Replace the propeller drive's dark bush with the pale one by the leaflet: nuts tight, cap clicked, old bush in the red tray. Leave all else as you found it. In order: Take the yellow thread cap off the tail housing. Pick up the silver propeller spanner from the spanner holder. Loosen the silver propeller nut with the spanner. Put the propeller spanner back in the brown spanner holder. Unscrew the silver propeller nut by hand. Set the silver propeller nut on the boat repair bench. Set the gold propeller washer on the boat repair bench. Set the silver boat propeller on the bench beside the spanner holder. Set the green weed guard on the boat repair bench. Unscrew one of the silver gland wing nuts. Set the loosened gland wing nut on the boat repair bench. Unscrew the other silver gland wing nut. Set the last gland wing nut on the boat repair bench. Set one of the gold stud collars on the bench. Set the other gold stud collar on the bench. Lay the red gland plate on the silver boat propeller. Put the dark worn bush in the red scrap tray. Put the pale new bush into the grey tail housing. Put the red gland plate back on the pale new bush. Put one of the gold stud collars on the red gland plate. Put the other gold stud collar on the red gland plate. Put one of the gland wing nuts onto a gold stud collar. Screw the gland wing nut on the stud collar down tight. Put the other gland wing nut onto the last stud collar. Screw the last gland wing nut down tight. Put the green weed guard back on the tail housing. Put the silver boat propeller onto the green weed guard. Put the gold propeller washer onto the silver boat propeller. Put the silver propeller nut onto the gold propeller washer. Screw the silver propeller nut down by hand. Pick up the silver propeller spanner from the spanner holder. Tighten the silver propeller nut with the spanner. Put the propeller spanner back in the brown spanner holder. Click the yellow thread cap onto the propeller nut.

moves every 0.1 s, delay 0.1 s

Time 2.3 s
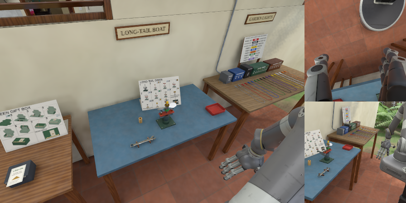C539 R621697347500600500400500496152t500408676i530590678m500590678r470590678e589548298

hold
R500503500
R500509500e500509500
R500517500e499518500
R499523500e500523500
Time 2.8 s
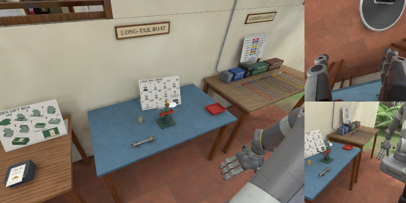C539 R621698347500600500400500496152t500408676i530590678m500590678r470590678e589548298

R499526500e502524502
R500524500e502522501
R501520500e500520500
R500517500e498518499
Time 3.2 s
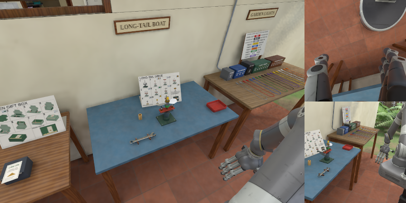C539 R621699347500600500400500496152t500408676i530590678m500590678r470590678e590549299

R500511500e497514497
hold
hold
hold
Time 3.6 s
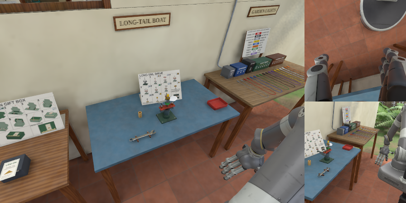C539 R621697347500600500400500496152t500408676i530590678m500590678r470590678e589548298

hold
hold
B500500497
B500500485
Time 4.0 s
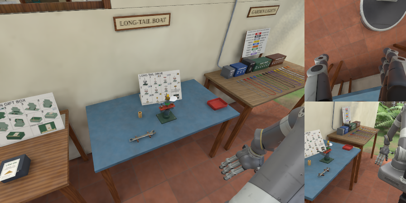C539 R621697347500600500400500496152t500408676i530590678m500590678r470590678e589548298

B500500468
R501500499 B500500453
B500500442
B500500435
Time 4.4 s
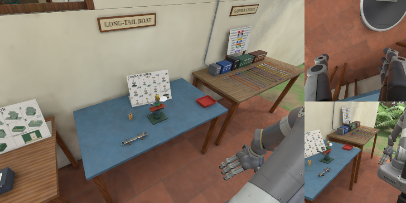C539 R622697346500600500400500496152t500408676i530590678m500590678r470590678e588548299

R500500499 B500500435
B500500439
R500500500 B500500448
B500500462
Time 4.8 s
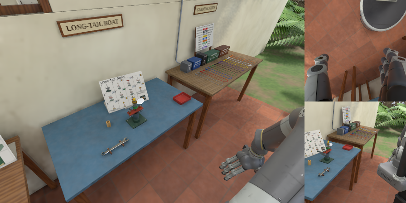C539 R622697346500600500400500496152t500408676i530590678m500590678r470590678e588548299

R499500501 B500500478
B502500493
R498500501 B509500500
R499500501 B520500502
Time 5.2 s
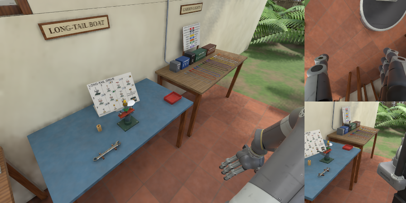C539 R621697347500600500400500496152t500408676i530590678m500590678r470590678e589548298

B532500501
B542500501
B550500501
B556500500
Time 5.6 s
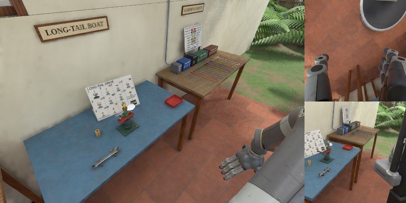C539 R621697347500600500400500496152t500408676i530590678m500590678r470590678e589548295

B561500500
B565500500
B565500501
B563500501
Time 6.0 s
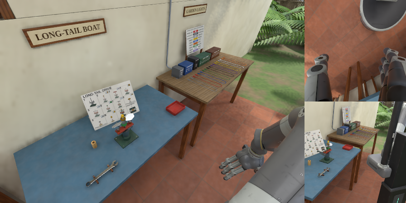C539 R621697347500600500400500496152t500408676i530590678m500590678r470590678e589548294

B560500500
B554500500
B547500500
B538500500
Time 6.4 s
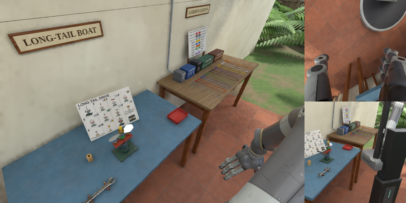C539 R621697346500600500400500496152t500408676i530590678m500590678r470590678e589548295

B527500500
B516500501
B506500502
B500500508
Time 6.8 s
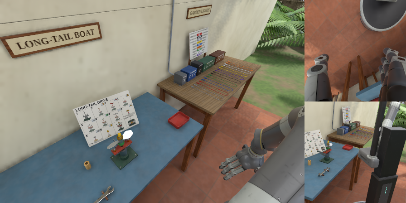C539 R621697346500600500400500496152t500408676i530590678m500590678r470590678e589548297

B499500519
B500500531
R499500502 B500500542
R499500501 B500500552
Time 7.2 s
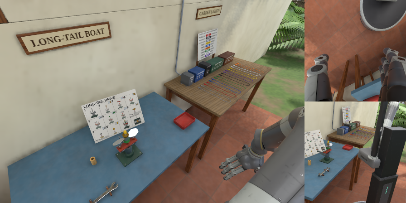C539 R621697347500600500400500496152t500408676i530590678m500590678r470590678e590548297

R499500500 B500500560
B500500567
R499500500 B500500572
B500500576
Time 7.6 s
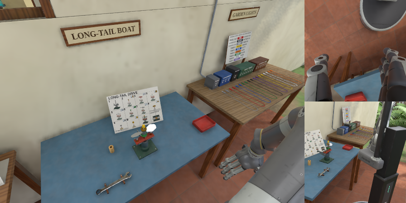C539 R621697347500600500400500496152t500408676i530590678m500590678r470590678e590548297

B500500577
B500500575
B500500573
B500500569
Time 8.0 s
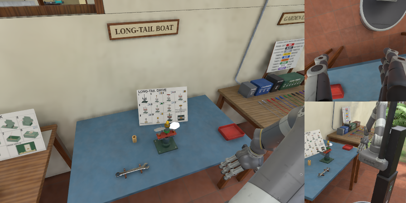C539 R621697347500600500400500496152t500408676i530590678m500590678r470590678e590548297

B500500562
B500500554
B500500545
B500500534
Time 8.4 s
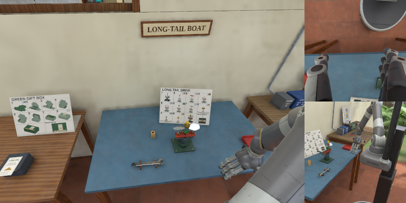C539 R621697347500600500400500496152t500408676i530590678m500590678r470590678e590548297

R501500500 B500500523
B500500511
R501500499
hold
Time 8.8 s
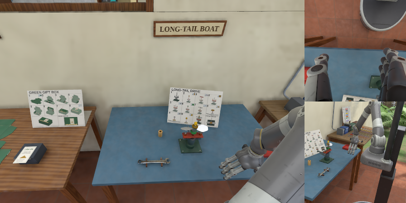C539 R621697347500600500400500496152t500408676i530590678m500590678r470590678e589548298

hold
hold
Ri500501500r500501500
Ri500508497r500508497
Ri500517491r500517491
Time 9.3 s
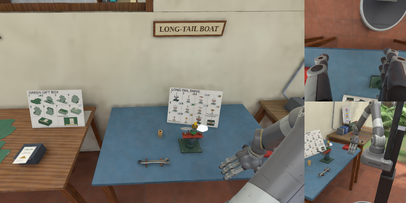C539 R621697347500600500400500496152t500408676i530591678m500590678r470591678e589548298

Ri500528483r500528483
Ri500524485r500524485
Ri500518487r500518487
Ri500509492r500509492
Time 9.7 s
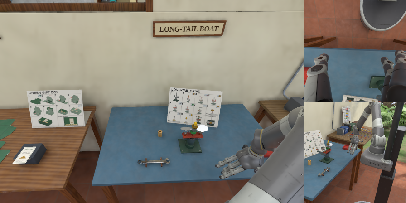C539 R621697347500600500400500496152t500407676i530618662m500590678r470618662e589548298

hold
hold
R495496505500503500500t500506500m500494500
R490491511500508500500t500512500m500488500
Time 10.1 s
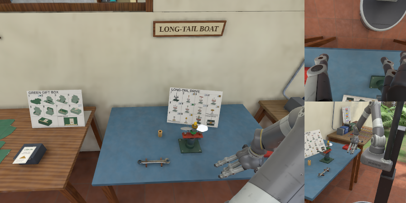C539 R621697347500600500400500496152t500407676i530624657m500590678r470624657e589548298

R483483519500517500500m500489500
R478478526500525500500t500510499m500490499
R476476528500531501500t500508499m500490499
R476477528500534501500t500507500m500489500
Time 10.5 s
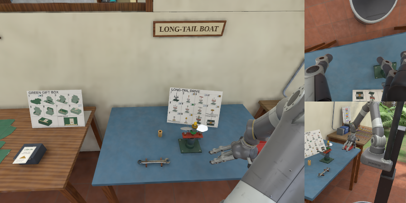C539 R613689356500600500404500527132t500421676i530624657m500576678r470624657e582545301

R478479526500534501500t500507500m500488500
R479479525500534501500t500507500m500488500
R479479524501534501500t500507500m500488500
R478479525501534500500t500508500m500488500
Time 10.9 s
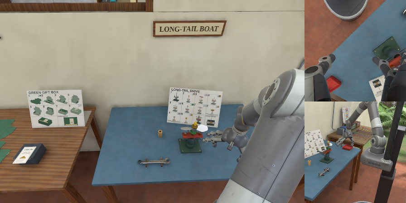C539 R603679367499600501431499572110t500429676i530624657m500561678r470624657e571542304

R477478526500534500500t500508500m500488500
R476477528500533501500t500509500m500488500
R475475530501531501500t500509500m500488500
R472473532501527500500t500510500m500488500
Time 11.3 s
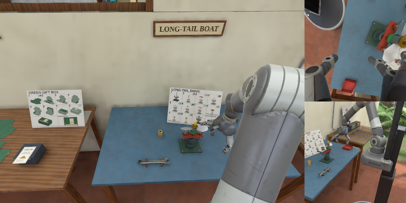C539 R593669379499600502476498597087t500437676i530624657m500548678r470624657e561540306

R470472533500515500500t500510500m500488500
R470472534500505500500t500510500m500488500
R472473534t500509500m500488500
R472475533t500511500m500495500
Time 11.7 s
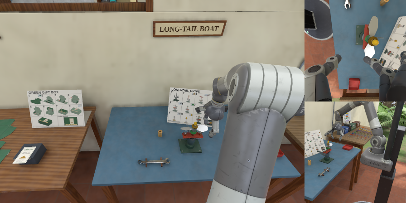C539 R580657394500600503496497600063t500448676i530624657m500534678r470624657e554540309

R475483529t500512500m500495500
R479492524t500512500m500497500
R487500515t500512499
R494505507t500513499m500498500
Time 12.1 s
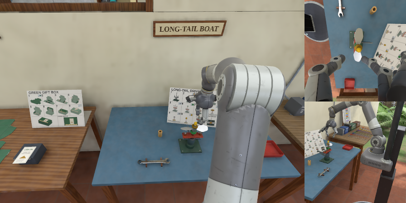C539 R570651405500600503496497600047t500458676i530624656m500528678r470625656e550543314

R499505502t500503499i500499501m500494499r500499501
Rt500510497i500497503m500482494r500497503
R500501500t500505500i500500501m500501500r500500501
Rt500509498i500498502m500492497r500498502
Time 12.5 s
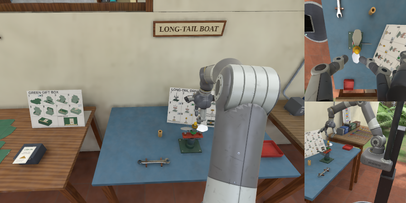C539 R568652407500600503496497600025t500469675i530623658m500517675r470623658e550544316

Rt500501501i500501499m500510503r500501499
Ri500501499r500501499
hold
Rt500499501
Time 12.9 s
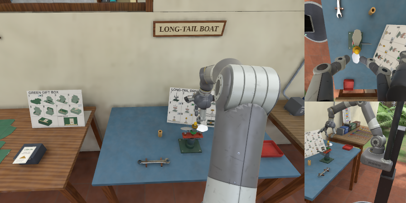C539 R568652407500600503496497600028t500472675i530624657m500524677r470624657e550544316

R500501500
R501507501
R501515504
R502523506
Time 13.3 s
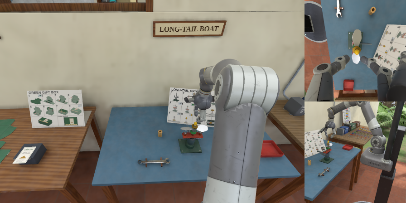C539 R569655407500600503496497600031t500472676i530625657m500526678r470625657e550544317

R502526507500499500500
R502522504
R501517502
R500513500
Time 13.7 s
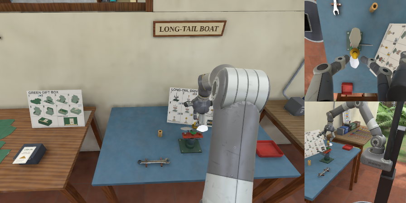C539 R569665409500600502495498600031t500472676i530625657m500526678r470625657e552549322

R500510500
R500506500
hold
hold
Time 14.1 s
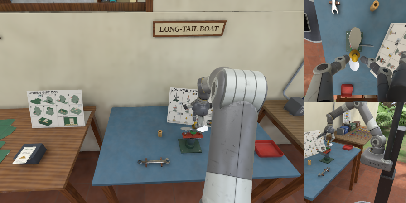C539 R569668409500600503495497600031t500472676i530625657m500526678r470625657e552550324

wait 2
Rt500505500m500496500
hold
Rm500495500
Rt500505500m500495500
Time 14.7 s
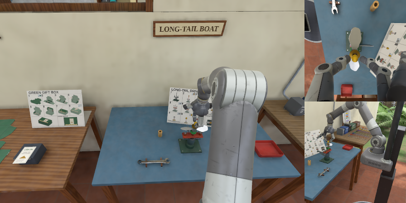C539 R569668409500600503495497600024t500475676i530625657m500523678r470625657e552550324

Rt500505500m500495500
Rm500495500
Rt500499500m500495500
Rt500504499i500499501m500494498r500499501
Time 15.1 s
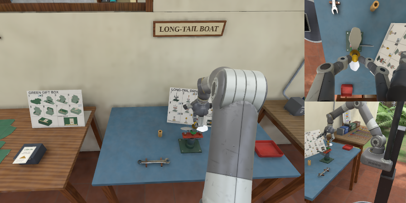C539 R569668409500600503495497600017t500479676i530625657m500518678r470625657e552550324

Rt500514494i500494505m500480491r500494505
Rt500524489i500493506m500468482r500493506
R500499499t500526487i500493506m500464479r500493506
R500497500t500526488i500492506m500464480r500492506
R500494500i500492506r500492506
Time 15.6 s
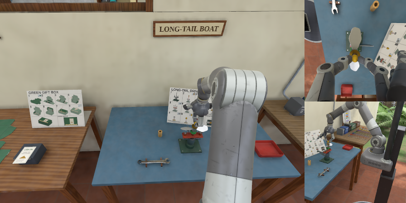C539 R569669409500600503495497600012t500480675i530619662m500516677r470619662e552550323

R500492500i500492506r500492506
R499494499i500492505r500492505
R499496500t500524489i500492505r500492505
R500493500i500492505r500492505
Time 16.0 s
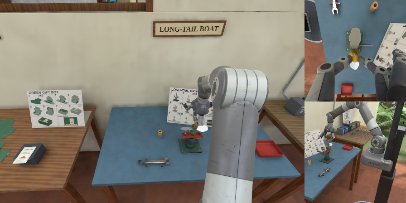C539 R569666409500600503495497600012t500481675i530610669m500516677r470610669e552549323

R500488500i500492504r500492504
R500487500
R500488500
R500492500i500495502r500495502
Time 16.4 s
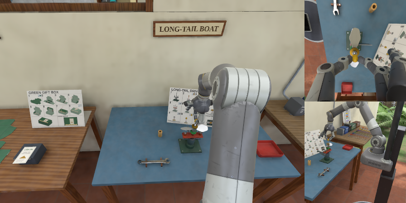C539 R569662409500600503495497600012t500481675i530600674m500516677r470600674e551548321

R500495500
hold
hold
hold
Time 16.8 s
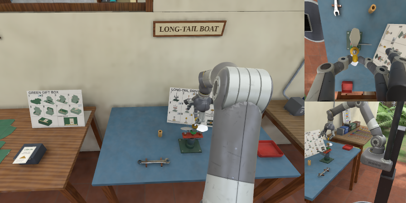C539 R569659409500600503495497600012t500481675i530596676m500516677r470596676e551547320

hold
R494503501500501500500t500520491m500469484
R486508502t500517493m500474488
R474514504500503500500t500515495m500477490
R464519506500505500500t500513495m500479491
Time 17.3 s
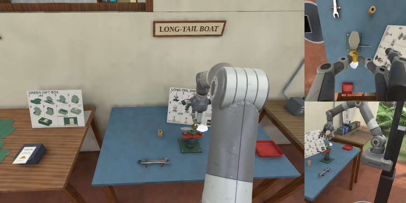C539 R565662410500600503496497600012t500481675i530595676m500516677r470595676e550548321

R457523507500505500500t500512496m500481492
R455524508500506500500m500482493
R456525507500507500500t500511496m500483493
R458527507501508500500m500484493
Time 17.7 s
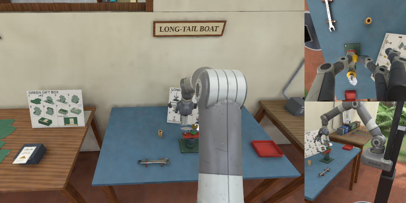C539 R549671413500600502504498600013t500480675i530595676m500516677r470595676e543551326

R461530506501508500500
R466532506500508500500
R475532505500507500500t500510496
R484532503501506501500
